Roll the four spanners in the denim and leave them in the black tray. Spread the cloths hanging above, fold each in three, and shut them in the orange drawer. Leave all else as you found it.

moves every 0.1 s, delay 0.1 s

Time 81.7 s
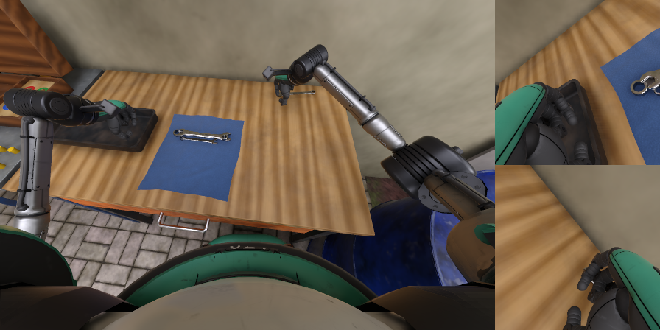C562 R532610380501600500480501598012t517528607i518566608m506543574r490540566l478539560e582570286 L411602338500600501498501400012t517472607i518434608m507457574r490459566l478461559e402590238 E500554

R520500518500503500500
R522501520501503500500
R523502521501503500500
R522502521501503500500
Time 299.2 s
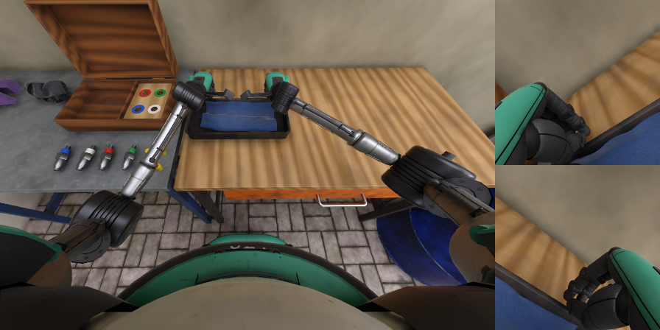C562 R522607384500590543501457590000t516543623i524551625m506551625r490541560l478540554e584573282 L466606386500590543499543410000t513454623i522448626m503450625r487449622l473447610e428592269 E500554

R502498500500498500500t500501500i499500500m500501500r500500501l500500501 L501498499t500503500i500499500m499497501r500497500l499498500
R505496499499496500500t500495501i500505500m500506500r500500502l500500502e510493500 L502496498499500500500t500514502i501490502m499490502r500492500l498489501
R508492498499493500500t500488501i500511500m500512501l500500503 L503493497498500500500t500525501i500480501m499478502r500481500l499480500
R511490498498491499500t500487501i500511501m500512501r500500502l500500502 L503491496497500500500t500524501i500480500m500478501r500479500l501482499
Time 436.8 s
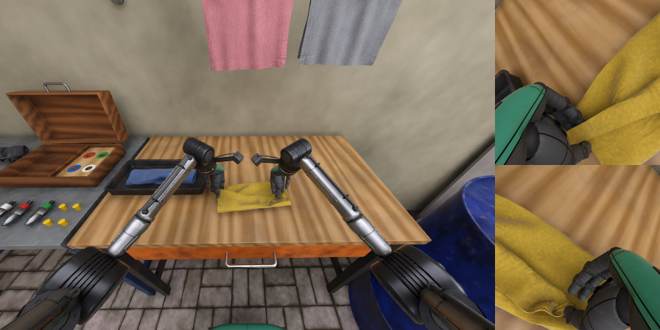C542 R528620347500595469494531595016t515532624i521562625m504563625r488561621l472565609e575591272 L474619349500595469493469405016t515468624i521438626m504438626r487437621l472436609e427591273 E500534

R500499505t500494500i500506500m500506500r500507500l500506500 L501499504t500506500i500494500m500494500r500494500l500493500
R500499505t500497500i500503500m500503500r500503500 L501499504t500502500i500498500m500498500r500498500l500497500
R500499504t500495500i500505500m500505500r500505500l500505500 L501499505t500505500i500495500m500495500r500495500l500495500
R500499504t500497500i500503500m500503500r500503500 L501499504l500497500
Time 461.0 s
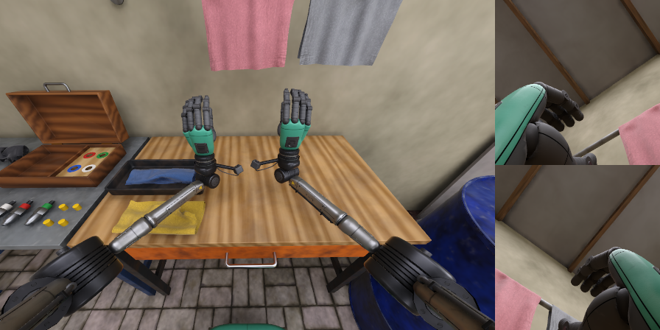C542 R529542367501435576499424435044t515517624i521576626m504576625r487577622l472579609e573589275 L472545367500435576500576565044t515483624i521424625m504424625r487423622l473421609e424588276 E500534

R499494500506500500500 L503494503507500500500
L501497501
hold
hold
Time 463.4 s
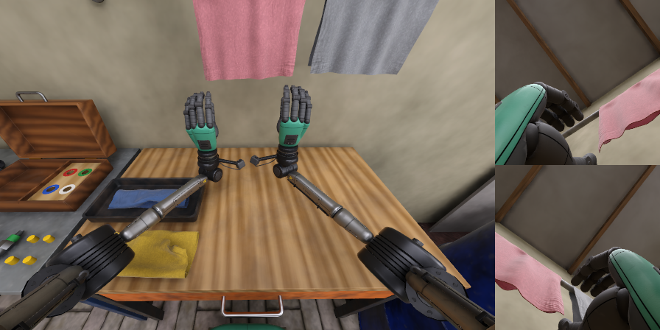C542 R529540367501430571499429430044t515517624i521576626m504576625r487577622l472579609e570586278 L473543368500429571500571571044t515483624i521424625m504424625r487423622l473421609e429585281 E500534

hold
hold
hold
hold
R500498502t500505500i500495499m500495500r500495500l500495500 L500498502t500496500i500504500m500505500r500505500l500504500
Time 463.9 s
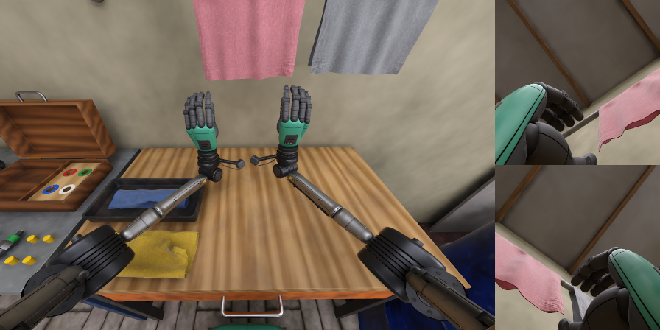C542 R529540367501430571499429430044t515517624i521576626m504576625r487577622l472579609e570586278 L473543368500429571500571571044t515483624i521424625m504424625r487423622l473421609e429585281 E500534

R501495503 L500495503
R501491506t500501500i500499500m500501500 L500491506i500504500l500504500
R501489508t500506499i500497500m500499500 L501489508t500497500i500501500m500501500
R501488510t500501500i500499500 L501488510t500491499i500504500m500502500
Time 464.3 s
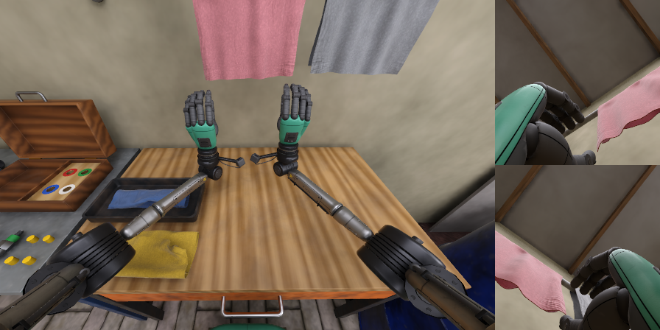C542 R529539368501430571499429430037t515521624i521572625m504572625r487572622l472574609e570585279 L473542369500429571500571571036t516479624i521428625m504428625r487428622l473425609e430584282 E500534

R502488510t500504500i500498500 L501489510t499501500i500499500m500501500
R502488509t500510498i500495499m500496499 L500489510500501500500t500496500i500503500m500502500
R501488509t500499500i500501500m501500500 L500489509t500503501i500499500m500499500
R501488509m500501501 L500488509
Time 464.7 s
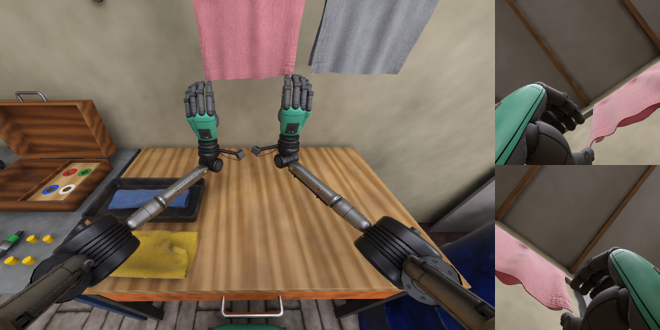C542 R530534372501429571499429429028t515526623i521569625m504570625r487572622l472574609e568582282 L474537373500429571501571571031t515476624i521430625m504430625r487428622l473426609e432581285 E500534

R501489509i500503501m500502501 L501489509
R502491507 L501491507
R501493505 L500494505
L500496502
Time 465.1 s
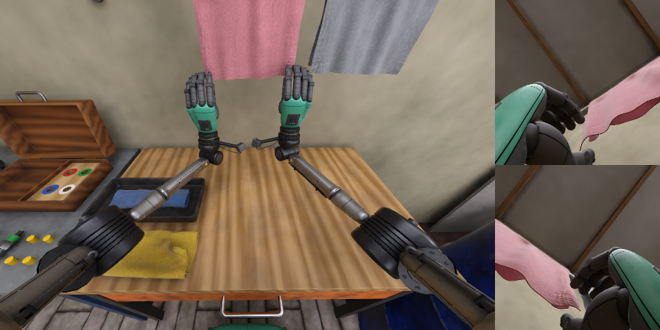C542 R530530376501429571499429429034t515523624i521572626m504571626r487572622l472574609e567579285 L474533377501429570501570571033t515477624i521429625m504429625r487428622l473426609e434578287 E500534

hold
R500500500
hold
Rt500501501i500496500m500496500r500497500l500497500 Lt500497500i500502500m500503500r500503500l500502500
R500499499t500504501i500494500m500494500r500494500l500495500 L500499500t500495500i500504500m500505500r500505500l500505500
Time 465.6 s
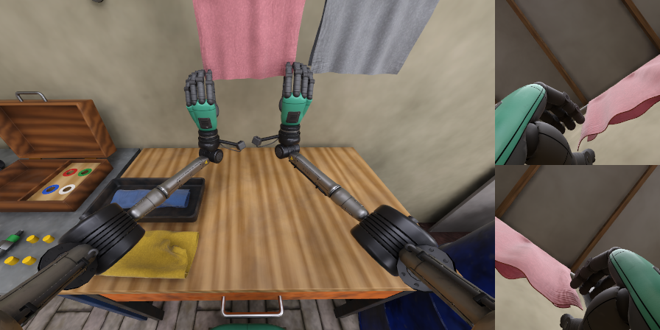C542 R531529377501430571499429430034t515523624i521571626m504571626r487572622l472574609e566578286 L474532377501429571501571571033t515477624i521429625m504429625r487428622l473426609e434577288 E500534

R500498499t500507501i500494500m500494500r500494500l500493500 L500498500t500495500i500506500m500507500r500507500l500507500
Rt500506500i500494500m500494500r500494500 Lt500495500
R500498500t500506500i500494500m500494500r500494500l501495500 L500498500t500496500i500504500m500505500r500505500l500505500
R500498500t500504499i500497499m500498499r500493500l501493500 Lt500496500i500504500m500505500r500505500l500505500
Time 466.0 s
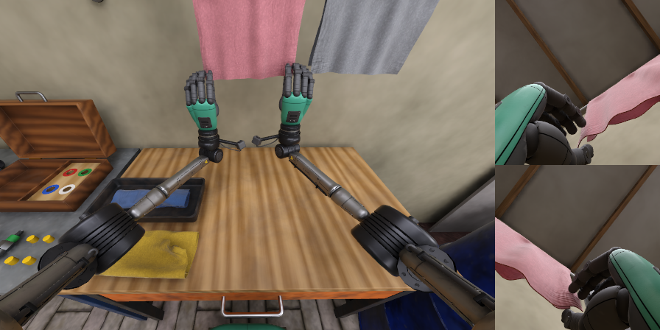C542 R531528377501430571499429430019t515529625i521563626m504563626r487564622l472567609e567578286 L474531378501429571501571571020t516471625i521435625m504436625r487435622l472433609e434577288 E500534

Rt501515495i500492497m500496498r500493500l500492500 Lt499496500i500504500m500505500r500505500l500505500
Rt500505500i500495500m500495500r500496500l500497500 Lt499495500i500504500m500505500r500505500l500506500
Ri500498501m500496501r500494500l500495500 Lt500495500i500504500m500505500r500505500l500506500
Rt499498502i500499501m500496501r500494500l500495500 Lt500495500i500504500m500505500r500505500l500506500
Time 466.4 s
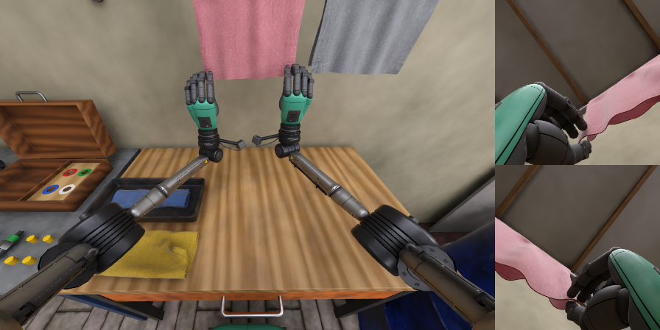C542 R531528377501429571499429430004t516538623i521557625m504558625r487556622l472559609e567578286 L474531378501429571501571571010t515466625i521440625m504443625r487442622l472440609e434577288 E500534

Rt500503500i500496500m500495500r500494499l500495500 Lt500495500i500505500m500505500r500505500l500506500
Rt500505500i500495500m500494500r500494499l500495500 Lt500495500i500505500m500505500r500505500l500506500
Rt500505500i500495500m500494500l500495500 Lt500495500i500505500m500505500r500505500l500506500
Rt500505500i500495499m500494499l500495500 L500499499t500494500i500505500m500506500r500506500
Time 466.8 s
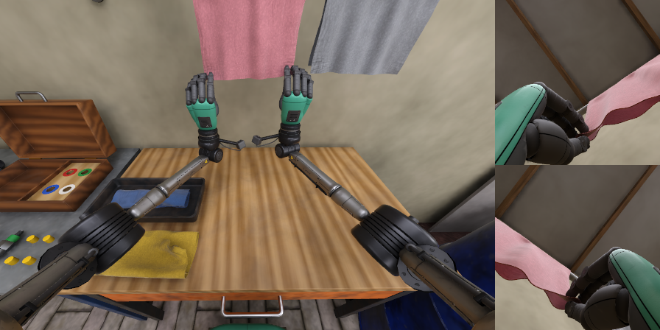C542 R531528377501430571499429430000t515539625i521554626m504552626r487549621l472553609e567578286 L474531378501429571501571571000t515460625i521445626m504449626r487448622l472448610e434577288 E500534

Rt500507499i500493498 Lt500493499i500506499
Rm500498499 Li500507498
Rt501517494i499490497m501495498 Lt501484494i499509497m501506497
Rt503529486i497484493m501492495 Lt503471488i498515494m501509495
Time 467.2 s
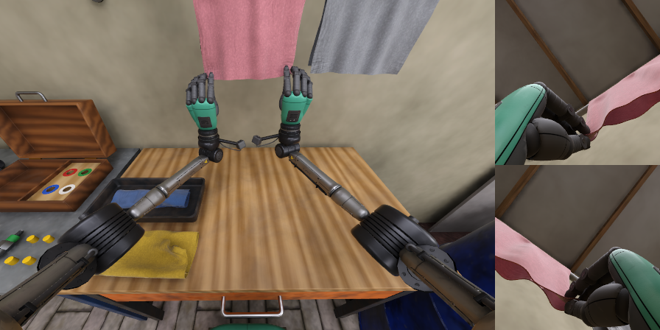C542 R531528377501430571499429430000t515540626i522552626m504549626r487547621l472549609e567578286 L474531378501429571501571571000t515460626i522448626m504451627r487453622l472451610e434577288 E500534

Rt504536480i497480490m501489494 Lt504462480i497520490m501511493
Rt505535481i499480490 Li497521490
Lt504465481
Lt503466482
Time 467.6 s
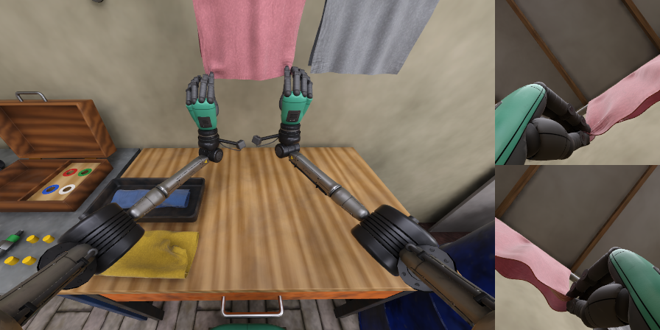C542 R531528377501430571499429430000t515543624i522551626m504549625r487547621l472549609e567578286 L474531378501429571501571571000t517456625i523446627m507454625r487453622l472451610e434577288 E500534

Ri497481491
hold
hold
R500499495499500500500 L500499495499500500500
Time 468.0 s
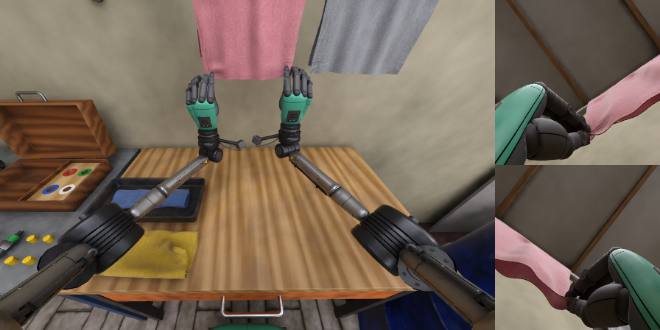C542 R531528377501430571499429430000t515543624i521551626m504548625r487547621l472549609e567578286 L474531378501429571501571571000t517456625i523446627m507454625r487453622l472451610e434577288 E500534

R500498490498500500500 L500498490497500500500
R500497483497500500500 L499496484496500501500
R500496479496500500500 L499494479496500501500
R500496476495500500500 L499493476495500500500
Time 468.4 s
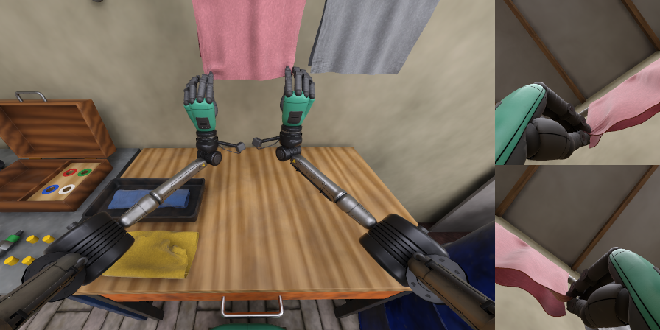C542 R531527372501432573499427432000t515543624i521551626m504548625r487547621l472549609e571581282 L474530373501432574501574568000t517456625i523446627m507454625r487453622l472451610e429580285 E500534

R499495475494500500500 L499493475494500500500
R500493474494500500500t505533483e515516478 L499492474494500500500
R500493474494500500500 L499491474494501500500
R500493474494500500500 L500491474494501500500
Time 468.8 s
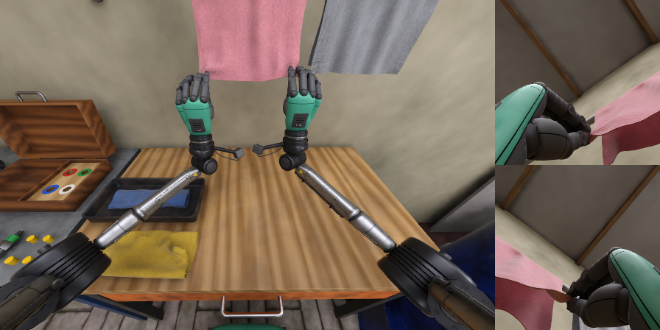C542 R530525362501439579499421439000t515544624i521552626m504548625r487547621l472549609e578587274 L473527363501439579501579561000t517456625i523446627m507454625r487453622l472451610e419585277 E500534

R499492474493500500500 L500490474493500500500e487510479
R500491474493500500500 L499489475492500500500e489510479
R500491474493500500500 L499488475492500500500
R500491475492500500500 L499488475492500500500
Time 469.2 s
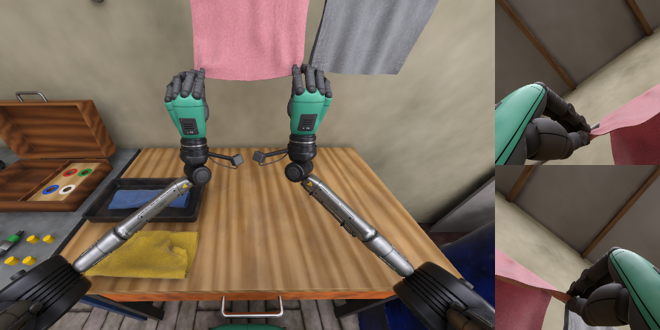C542 R530522352501448585499415448000t515545624i521552626m504548625r487547621l472549609e583593265 L473524353502449586501586551000t517456625i523446627m507454625r487453622l472451610e413589268 E500534

R500490476492500500500 L500487476493500500500
R499490477493500500500 L500487478493500500500
R500490480494500500500 L500488480494500500500
R500492484495500500500 L499491484495500500500
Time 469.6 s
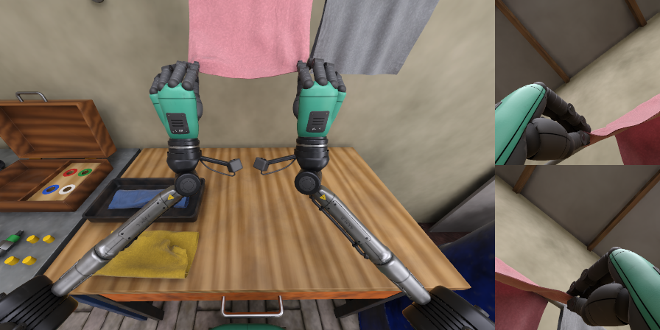C542 R530519342501458591499409458000t515545624i522553626m504548625r487547621l472549609e584597256 L473519343502458591501591542000t517456625i523446627m507454625r487453622l472451610e410592261 E500534

R500494488497500500500 L499493489496500500500
R500497494498500500500 L500496494
hold
hold
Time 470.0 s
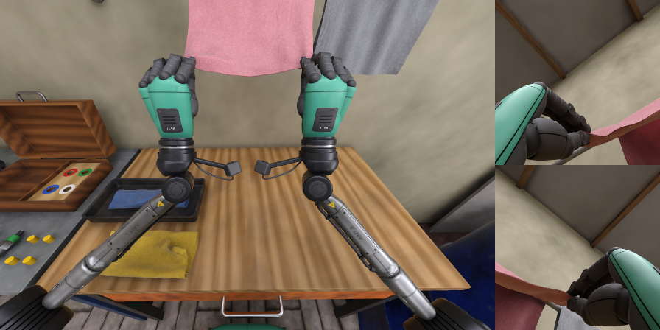C542 R530517338501462593499407462000t515545624i522553626m504549626r487547621l472549609e583599252 L473517339502463593500593537000t517456625i523446627m507454625r487453622l472451610e409594258 E500534

hold
hold
hold
hold
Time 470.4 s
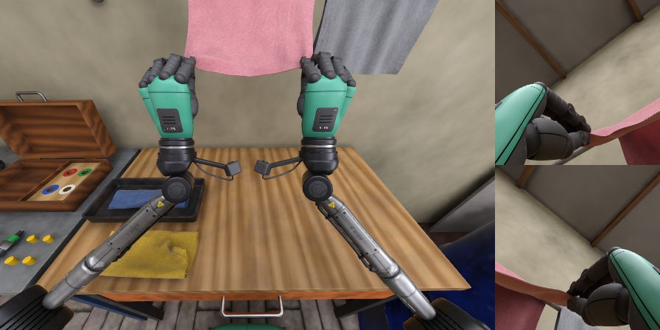C542 R530517338501462593499407462000t515545624i522553626m504549626r487547621l472549609e583599252 L473517339502462593501593537000t517456625i523446627m507454625r487453622l472451610e409594258 E500534

hold
hold
B492500500
B477500500
R500498496 B460500499
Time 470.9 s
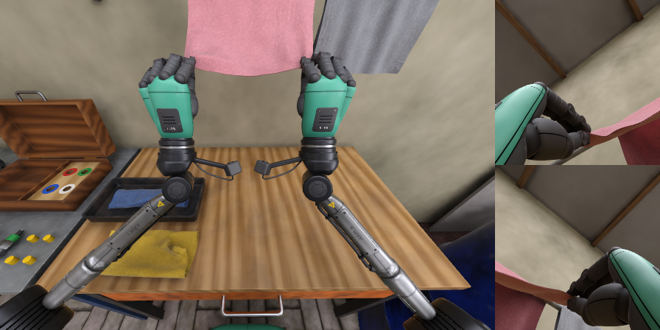C542 R530517338501463593499407463000t515545624i522553626m504549626r487547621l472549609e583599251 L473517339502463593501593537000t517456625i523446627m507454625r487453622l472451610e409594257 E500534

B450499499
B448499499
B455500499
B469500499
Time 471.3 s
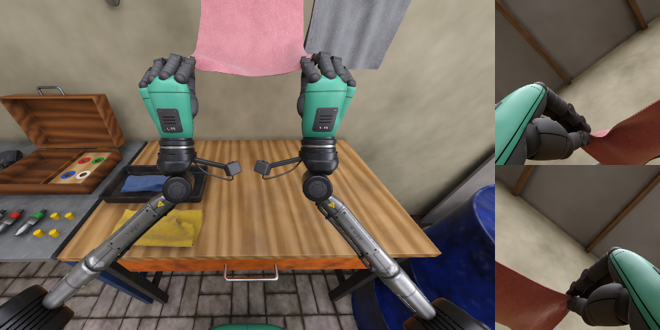C541 R530516338501462592499408462000t515545624i522553626m504549626r487547621l472549609e583599256 L473516339502462592501592538000t517456625i523446627m507454625r487453622l472451610e409594262 E500534

B487500500
hold
hold
hold
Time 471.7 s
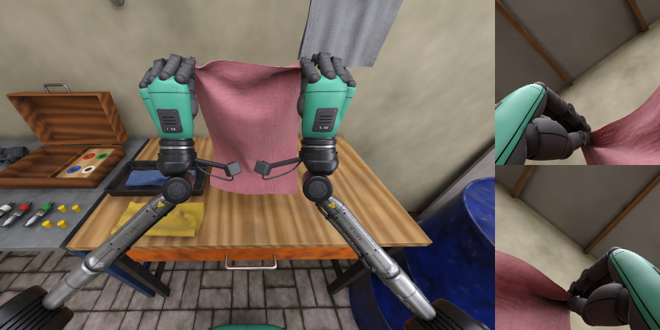C542 R530517338501462593499407462000t515545624i522553626m504549626r487547621l472549609e583599252 L473517339502463593501593537000t517456625i523446627m507454625r487453622l472451610e409594257 E500534

hold
hold
hold
hold
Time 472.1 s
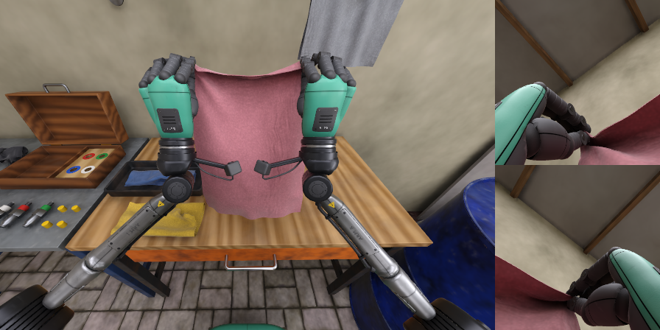C541 R530516338501462593499407462000t515545624i522553626m504549626r487547621l472549609e583599253 L473516339502462593501593538000t517456625i523446627m507454625r487453622l472451610e409594259 E500534

hold
hold
hold
hold
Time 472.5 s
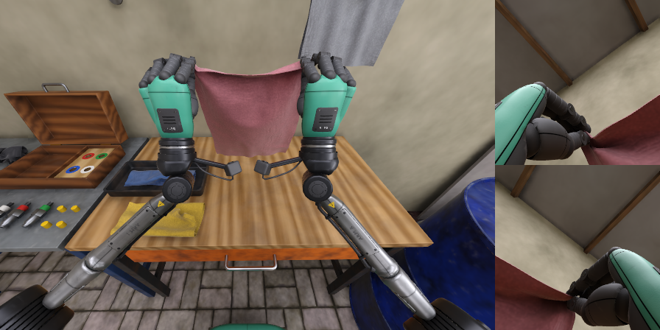C542 R530517338501462593499407462000t515545624i522553626m504549626r487547621l472549609e583599252 L473517339502462593501593538000t517456625i523446627m507454625r487453622l472451610e409594258 E500534

hold
hold
hold
hold
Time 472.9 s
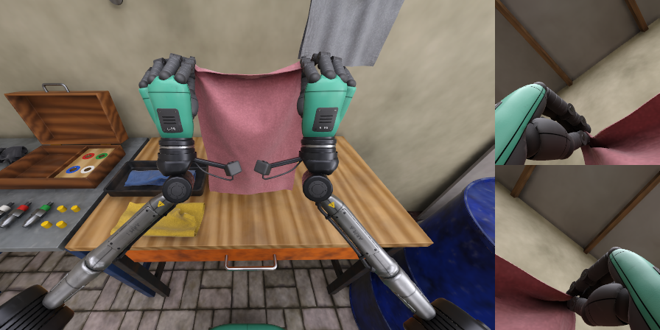C542 R530517338501462593499407462000t515545624i522553626m504549626r487547621l472549609e583599252 L473517339502462593501593538000t517456625i523446627m507454625r487453622l472451610e409594258 E500534

hold
hold
hold
hold
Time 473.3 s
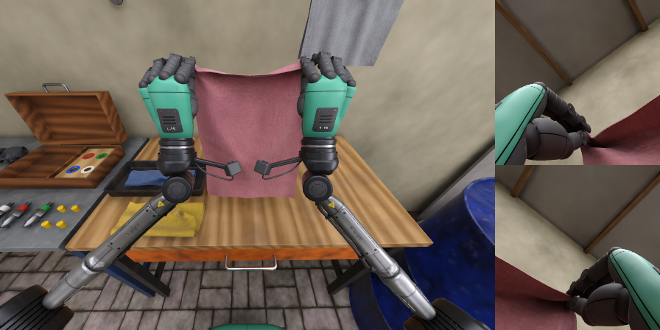C542 R530517338501462593499407462000t515545624i522553626m504549626r487547621l472549609e583599252 L473517339502462593501593538000t517456625i523446627m507454625r487453622l472451610e409594258 E500534

hold
hold
hold
hold
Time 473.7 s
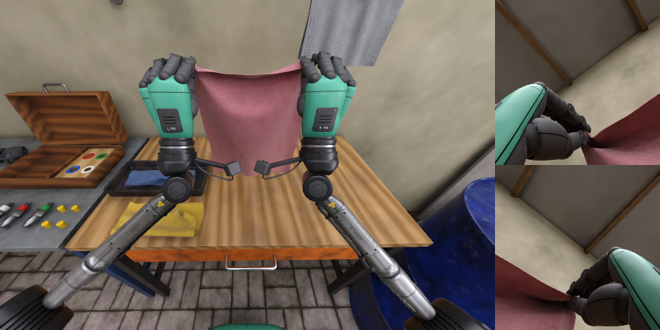C542 R530517338501462593499407462000t515545624i522553626m504549626r487547621l472549609e583599252 L473517339502462593501593538000t517456625i523446627m507454625r487453622l472451610e409594258 E500534

hold
hold
hold
hold
